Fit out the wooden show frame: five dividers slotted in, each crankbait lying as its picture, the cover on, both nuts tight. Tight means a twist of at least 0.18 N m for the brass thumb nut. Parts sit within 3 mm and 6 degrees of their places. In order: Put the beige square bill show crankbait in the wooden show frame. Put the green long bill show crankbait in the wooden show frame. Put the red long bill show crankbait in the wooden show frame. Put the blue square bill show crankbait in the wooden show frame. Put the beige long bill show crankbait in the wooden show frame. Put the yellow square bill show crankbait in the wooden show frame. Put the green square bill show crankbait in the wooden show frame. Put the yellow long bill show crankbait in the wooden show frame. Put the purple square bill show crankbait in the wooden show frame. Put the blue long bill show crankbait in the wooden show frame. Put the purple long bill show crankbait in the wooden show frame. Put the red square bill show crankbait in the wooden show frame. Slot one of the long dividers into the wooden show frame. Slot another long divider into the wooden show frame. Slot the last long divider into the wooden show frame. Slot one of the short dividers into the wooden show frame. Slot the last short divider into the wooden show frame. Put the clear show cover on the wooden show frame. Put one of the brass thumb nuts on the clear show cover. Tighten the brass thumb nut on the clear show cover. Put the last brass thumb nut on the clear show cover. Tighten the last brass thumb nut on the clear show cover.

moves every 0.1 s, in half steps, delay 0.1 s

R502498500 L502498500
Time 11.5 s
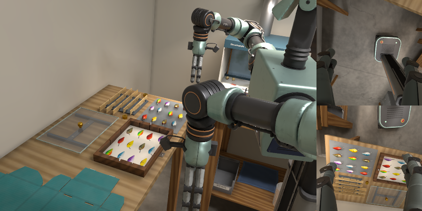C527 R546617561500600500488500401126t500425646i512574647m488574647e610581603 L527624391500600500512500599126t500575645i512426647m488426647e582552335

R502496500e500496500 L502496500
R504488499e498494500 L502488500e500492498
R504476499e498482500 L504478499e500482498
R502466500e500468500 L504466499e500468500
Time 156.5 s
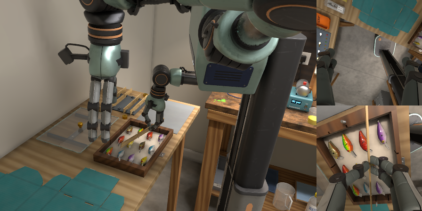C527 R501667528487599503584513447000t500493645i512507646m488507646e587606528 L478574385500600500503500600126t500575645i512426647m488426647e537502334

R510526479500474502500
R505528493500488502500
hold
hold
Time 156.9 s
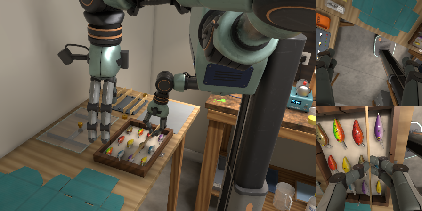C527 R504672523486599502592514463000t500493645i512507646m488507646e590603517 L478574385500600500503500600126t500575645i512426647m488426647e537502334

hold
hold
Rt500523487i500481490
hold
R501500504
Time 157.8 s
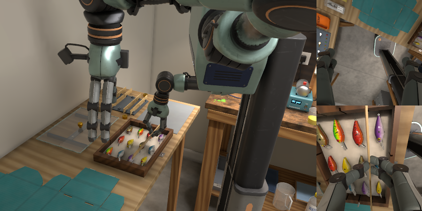C527 R503672523486599502592514463000t500493645i512507646m488507646e591603518 L478574385500600500503500600126t500575645i512426647m488426647e537502334

R500508500
R500514500502498500500
R502514500
R504508501500500500500
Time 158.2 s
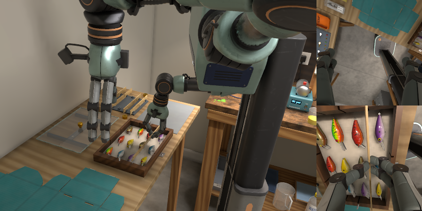C527 R503674523486599502592514464000t500493645i512507646m488507646e590604517 L478574385500600500503500600126t500575645i512426647m488426647e537502334

R504504501
R504502501
R503502503
R501502506502500500500
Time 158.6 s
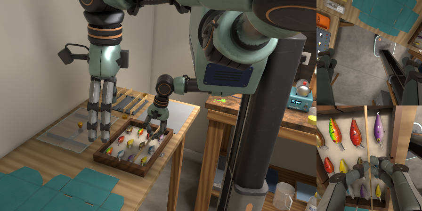C527 R504675523486599502592514463000t500493645i512507646m488507646e590604516 L478574385500600500503500600126t500575645i512426647m488426647e537502334

R499502504504500499500
R500502502504500499500
R502502500503500497500
R502502500501500494500
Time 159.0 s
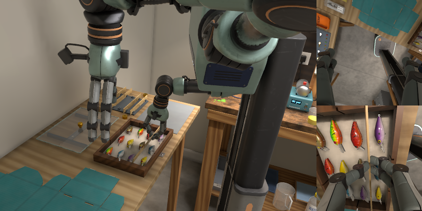C527 R504675524486599505592514464000t500493645i512507646m488507646e590604515 L478574385500600500503500600126t500575645i512426647m488426647e537502334

R498504502492500483500
R495506505488500472500
R491506506487500468500
R491508506488500474500
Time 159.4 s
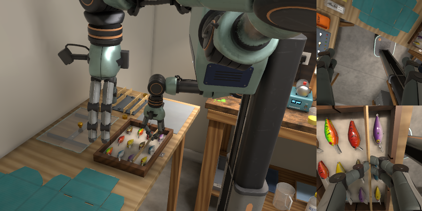C527 R503676524501600500593499464000t500493645i512507646m488507646e583609520 L478574385500600500503500600126t500575645i512426647m488426647e537502334

R495504505492500483500
hold
hold
hold
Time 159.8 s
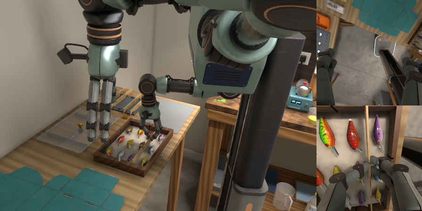C527 R502677524511599496592488464000t500493645i512507646m488507646e575613526 L478574385500600500503500600126t500575645i512426647m488426647e537502334

R500508500
R500516502
R500518502
R502516502
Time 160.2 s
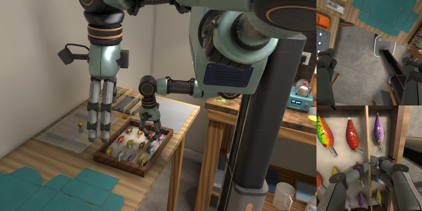C527 R502679524511599496592488464000t500493645i512507646m488507646e575613526 L478574385500600500503500600126t500575645i512426647m488426647e537502334

R502510500
hold
hold
R502502502498500500500
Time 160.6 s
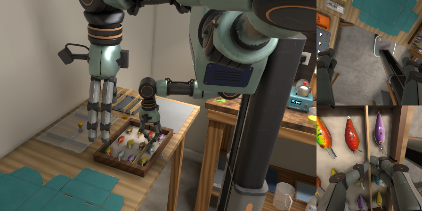C527 R502681524511599496592488464000t500493645i512507646m488507646e574613525 L478574385500600500503500600126t500575645i512426647m488426647e537502334

hold
Rt500522487i500480489m500480489
Rt500517491i500485492m500484492
R502500502t500506498i500495498m500495498
R502498502t500499500i500501500m500501500
R502496502t500498500i500502500m500502500
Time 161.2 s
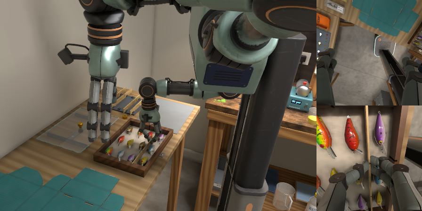C527 R502681524511599495593488464000t500493645i512507646m488507646e575613526 L478574385500600500503500600126t500575645i512426647m488426647e537502334

R502494502t500497500i500503500m500503500
R500490502t500496500i500504500m500504500
R500486502t500494500i500505500m500505500
R502482502
